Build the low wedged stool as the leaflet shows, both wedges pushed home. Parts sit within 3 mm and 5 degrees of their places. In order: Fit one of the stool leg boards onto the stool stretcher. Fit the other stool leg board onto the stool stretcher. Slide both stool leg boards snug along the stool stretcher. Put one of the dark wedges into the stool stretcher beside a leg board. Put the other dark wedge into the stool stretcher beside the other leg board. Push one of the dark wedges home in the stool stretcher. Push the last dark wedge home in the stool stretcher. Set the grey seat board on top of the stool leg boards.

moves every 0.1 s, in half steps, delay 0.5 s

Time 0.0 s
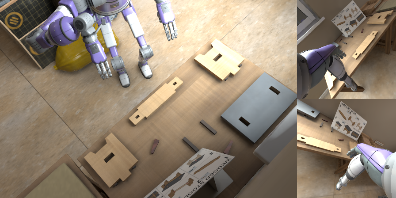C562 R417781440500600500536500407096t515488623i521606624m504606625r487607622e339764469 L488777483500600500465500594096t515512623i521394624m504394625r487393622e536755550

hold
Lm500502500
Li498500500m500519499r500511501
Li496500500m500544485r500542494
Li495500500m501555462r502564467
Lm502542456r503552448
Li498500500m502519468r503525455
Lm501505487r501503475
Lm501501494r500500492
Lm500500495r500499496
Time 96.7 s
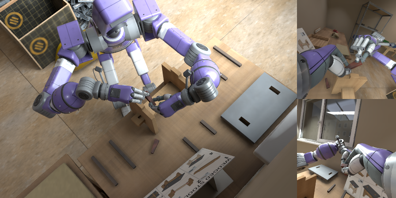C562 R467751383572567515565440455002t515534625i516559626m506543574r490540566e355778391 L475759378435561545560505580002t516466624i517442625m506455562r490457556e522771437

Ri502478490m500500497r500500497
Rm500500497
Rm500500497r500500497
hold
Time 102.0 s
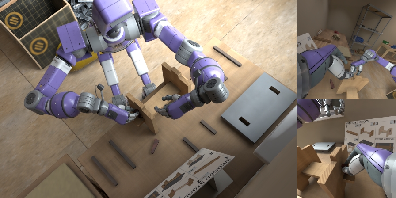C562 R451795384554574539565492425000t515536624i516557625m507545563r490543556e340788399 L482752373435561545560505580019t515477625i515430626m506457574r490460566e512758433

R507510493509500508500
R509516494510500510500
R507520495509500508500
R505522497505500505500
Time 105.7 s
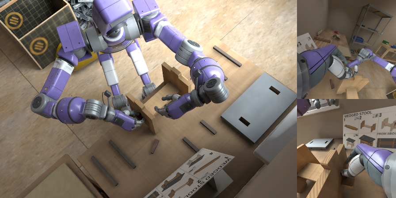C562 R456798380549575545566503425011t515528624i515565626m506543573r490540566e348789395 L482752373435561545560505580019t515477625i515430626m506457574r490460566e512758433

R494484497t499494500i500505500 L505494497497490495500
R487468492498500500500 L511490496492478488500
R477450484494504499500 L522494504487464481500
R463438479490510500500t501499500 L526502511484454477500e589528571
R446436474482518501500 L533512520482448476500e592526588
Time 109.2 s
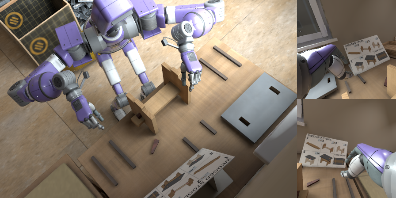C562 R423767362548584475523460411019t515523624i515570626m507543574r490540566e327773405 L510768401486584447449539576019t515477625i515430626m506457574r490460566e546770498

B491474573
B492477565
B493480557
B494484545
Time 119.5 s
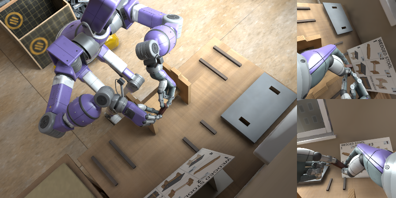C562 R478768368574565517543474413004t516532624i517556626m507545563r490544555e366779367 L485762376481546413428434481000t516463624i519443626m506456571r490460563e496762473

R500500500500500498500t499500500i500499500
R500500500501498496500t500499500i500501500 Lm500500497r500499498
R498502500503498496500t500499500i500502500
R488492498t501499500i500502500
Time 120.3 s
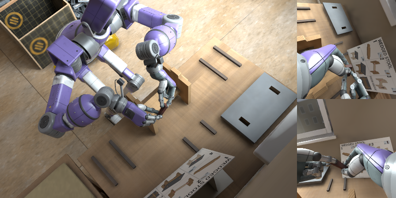C562 R478768368576563518543474413007t516529624i517558626m507545563r490544555e365780367 L485762376481546413428434481000t515463624i518443625m507456564r490458557e496762473

R484488497500500502500t499500500m500499507r500499505
R496498499i499501499m499500506r500499505
Rr500499504
Rr500499503
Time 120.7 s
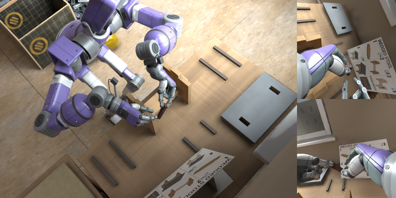C562 R471762366575564517542474413017t516524624i516566626m507545566r490542559e360777368 L485762376481546413428434481000t514463624i518443625m507455563r490457556e496762473

Rm500500501 L502496513500502498500t506477491
L508488536501506496500
L518480566502510490500
L527470596503518484500e549494580
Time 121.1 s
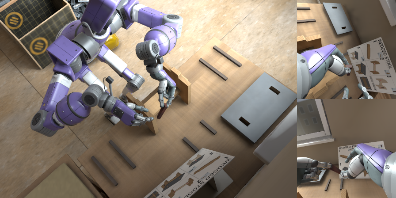C562 R469761366574565517543474413019t515523624i515570625m506544573r490541565e359776368 L485762376481546413428434481000t514463624i518443625m507455563r490457556e496762473

L534466616504524476500
L539470621503530470500
L545474624503536462500
L549482625504542456500
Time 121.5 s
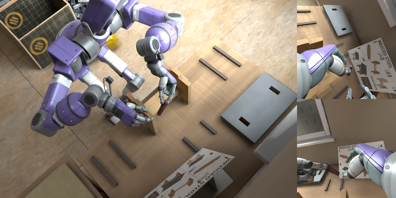C562 R469761366575564517543474413019t515523624i515571625m506543574r490540566e359776368 L486760381480547414426435482000t515463624i518443625m507455563r490457556e498762475

L548494616503546452500e525524633
L544508606501548447500t506477490e514536635
L535526588500548445500e503550629
L528546572498546445500e490556620
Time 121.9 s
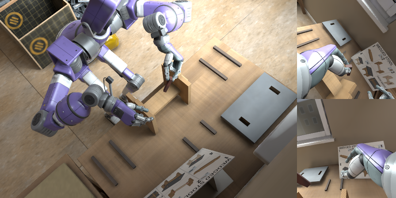C562 R469760366575564517543474413019t515523624i515571625m506543574r490540566e359776368 L494754409473554420411454499000t515463624i518443625m507455563r490457556e510762500

L517572552495546446500e481566618
L503598531493544448500e470566608
L486616510492536456500e467560583
L473620491494526468500e472554552
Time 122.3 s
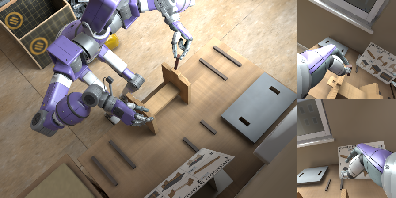C562 R469761366574564517543474413019t515523624i515571625m506543574r490540566e359776368 L503755431471565430405489530000t516463624i518443625m507455563r490457556e513770527

L471602481495516481500e484544521
L477576482498508489500
L486544487
R500498500 L493518495
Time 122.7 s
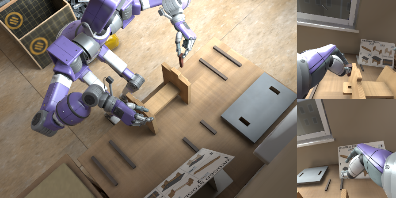C562 R469760366575564517543474413019t515523624i515571625m506543574r490540566e359776368 L504775439476572435421525556000t517463624i518442625m507455563r490457556e508783550

hold
hold
hold
hold
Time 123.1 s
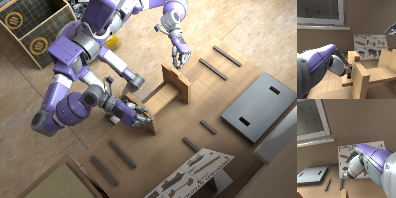C562 R469761366574564517543474413019t515523624i515571625m506543574r490540566e359776368 L500792436478573436429533562000t517463624i518442625m507455563r490457556e505791552

L500500498497504495500
L502500498494506491500
L504500501494504491500
L502500500494504491500
L500500500495504493500
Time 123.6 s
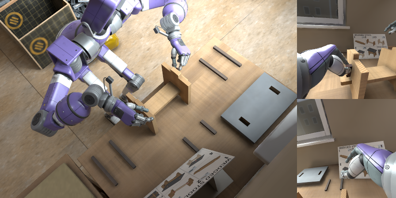C562 R469760366574564517543474413019t515523624i515571625m506543574r490540566e359776368 L499792436478573436428533561000t517463624i518442625m507455563r490457556e505791552

hold
hold
L500506500
L498512500500498500500t505477491
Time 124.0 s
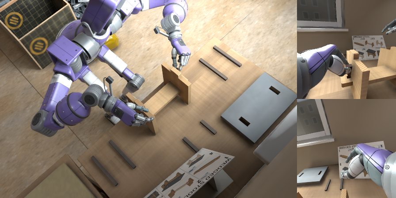C562 R469760366574564517543474413019t515523624i515571625m506543574r490540566e359776368 L500792435481572433433540562000t517463624i518442625m507455563r490457556e504792554

L498512500
L498508500
L500506500
L500504500
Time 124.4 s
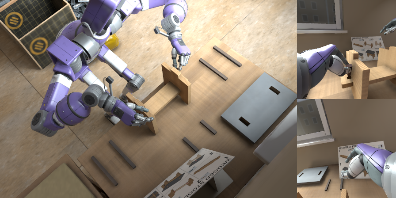C562 R469760366574564517543474413019t515523624i515571625m506543574r490540566e359776368 L500792435481571433434542563000t517463624i518442625m507455563r490457556e504792554

L500502502500500502500
L500500502503500505500
L505496495512500510500
L510496488521500518500
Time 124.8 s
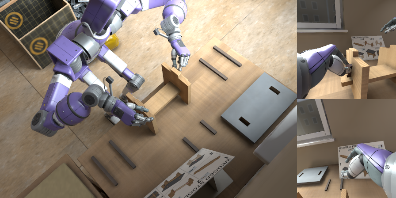C562 R469760366574564517543474413019t515523624i515571625m506543574r490540566e359776368 L500794435482571432434542562000t518463624i518443625m507455563r490457556e504793555

L513498486523500520500
L513500486521500520500
L510504488518500515500
L508506491514500511500
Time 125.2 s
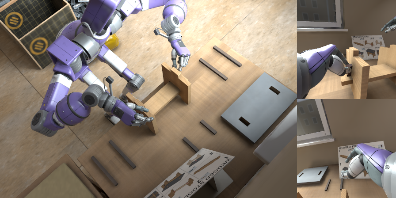C562 R469760366574564517543474413019t515523624i515571625m506543574r490540566e359776368 L500794435479573435432537563000t518463624i518443625m507455563r490457556e504792553

hold
hold
L500508498
Lt501477491
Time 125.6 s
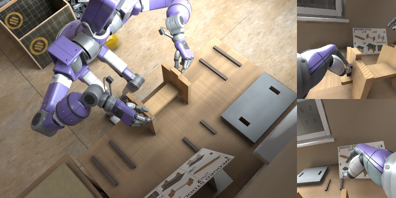C562 R469760366574564517543474413019t515523624i515571625m506543574r490540566e359776368 L502794433469578446428518568000t519464624i518443625m507455563r490457556e508790545

hold
L498500498
L498492500
L500484500
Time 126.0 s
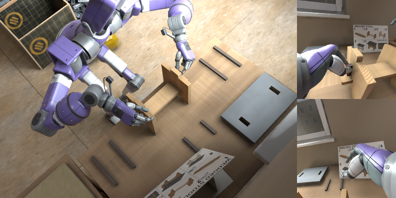C562 R469760366574564517543474413019t515523624i515571625m506543574r490540566e359776368 L503794433467579448428514568000t519464624i518443625m507455563r490457556e509790544

L500480500
hold
hold
L502500500
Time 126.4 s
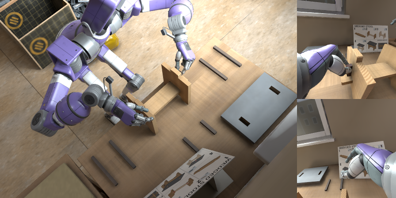C562 R469760366574564517543474413019t515523624i515571625m506543574r490540566e359776368 L502793432467579449428514568000t518464625i518443625m507455563r490457556e509790543

hold
hold
hold
L497502504495502495500
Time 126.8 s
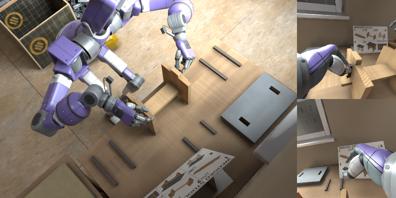C562 R469760366574564517543474413019t515523624i515571625m506543574r490540566e359776368 L502791432467579449428514568000t518464625i518443625m507455563r490457556e509788542

L493504507490506488500e491500525
L492504509487508483500
L492504509485508483500
L492506509485508483500
L492506509485508483500
L493506507486508485500
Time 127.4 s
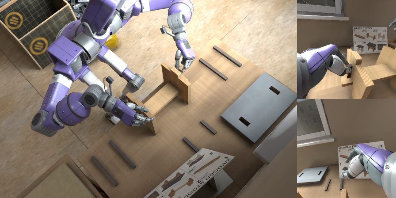C562 R469760366574564517543474413019t515523624i515571625m506543574r490540566e359776368 L502791433468579447429518568000t518464625i518443625m507455563r490457556e509789543

L493506505488508488500
L497504504493504493500t501477490
hold
hold
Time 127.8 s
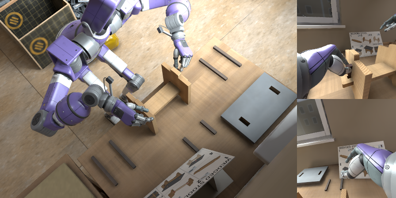C562 R469760366574564517543474413019t515523624i515571625m506543574r490540566e359776368 L501792435476576440438535570000t518464625i518443625m507455563r490457556e506790552

L500504500
L500508500
L500508500
L500506500
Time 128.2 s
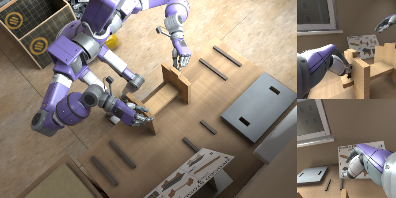C562 R469760366574564517543474413019t515523624i515571625m506543574r490540566e359776368 L500793435478574436442543569000t518464624i518443625m507455563r490457556e504791555

L500504502502500502500
L500502502503500505500
L502500498507500507500
L505498495510500510500
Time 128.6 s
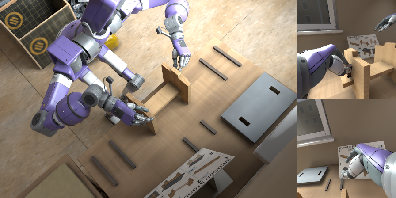C562 R469760366574564517543474413019t515523624i515571625m506543574r490540566e359776368 L500794435478574436442543569000t517463624i518443625m507455563r490457556e504791555

L503498494
L500498498504500503500
L500500500
hold
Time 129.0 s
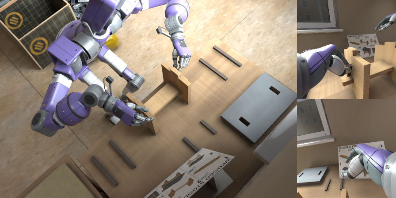C562 R469760366574564517543474413019t515523624i515571625m506543574r490540566e359776368 L500794435476575438441539570000t517463624i518443625m507455563r490457556e504791554

L500500498502500500500
L503500494507498507500
L508498491514496515500
L510500490517498517500
